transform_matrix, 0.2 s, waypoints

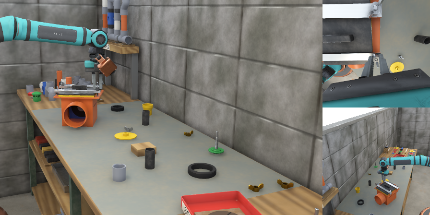R 655 327 191, 0 0 -100, 99 15 0, 17. Camera 781 -1529 547, 9 97 -24, 100 -9 2
matrix: -0.148 0.989 0.000 0.655 0.989 0.148 0.001 0.327 0.001 0.000 -1.000 0.191; gripper: 0.017

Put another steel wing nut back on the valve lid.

matrix: 0.199 0.980 -0.001 0.655 0.980 -0.199 0.000 0.327 0.000 -0.001 -1.000 0.189; gripper: 0.046
